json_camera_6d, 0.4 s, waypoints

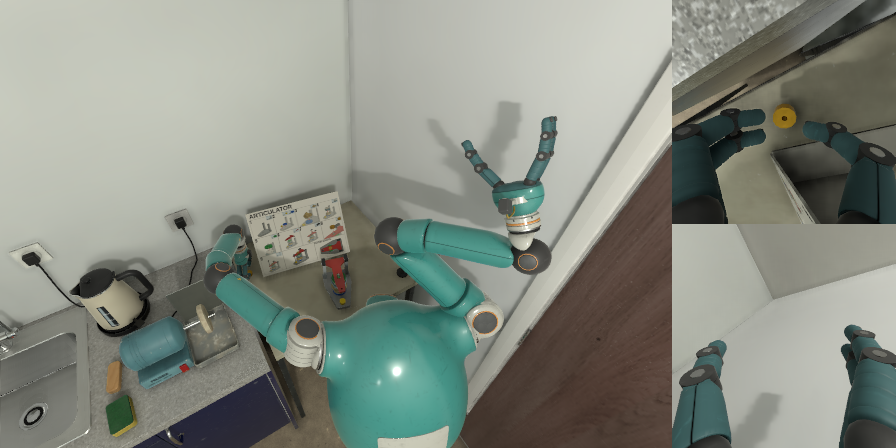R 316 -161 639, -26 -96 -12, 65 -8 -76, 126, tips 0 -75 146, 12 74 147, -12 74 147. L -375 201 1463, 5 70 71, 1 -72 70, 36, tips 0 27 130, 12 -26 131, -12 -26 131. Base. Camera 2045, -5 -69 -72
{"right": {"position": [0.316, -0.161, 0.639], "rotation": [-0.713, 0.281, -0.643, 0.650, -0.081, -0.756], "gripper": 0.126, "thumb": [0.000, -0.075, 0.146], "index": [0.012, 0.074, 0.147], "middle": [-0.012, 0.074, 0.147]}, "left": {"position": [-0.375, 0.201, 1.463], "rotation": [-0.998, 0.029, 0.047, 0.012, -0.716, 0.698], "gripper": 0.036, "thumb": [0.000, 0.027, 0.130], "index": [0.012, -0.026, 0.131], "middle": [-0.012, -0.026, 0.131]}, "base": [0.000, 0.000, 0.000]}

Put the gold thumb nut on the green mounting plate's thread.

{"right": {"position": [0.316, -0.161, 0.640], "rotation": [-0.713, 0.281, -0.643, 0.650, -0.081, -0.756], "gripper": 0.126, "thumb": [0.000, -0.075, 0.146], "index": [0.012, 0.074, 0.147], "middle": [-0.012, 0.074, 0.147]}, "left": {"position": [-0.374, 0.217, 1.482], "rotation": [-0.998, 0.029, 0.047, 0.012, -0.716, 0.698], "gripper": 0.036, "thumb": [0.000, 0.027, 0.129], "index": [0.012, -0.026, 0.130], "middle": [-0.012, -0.026, 0.130]}, "base": [0.000, 0.000, 0.000]}
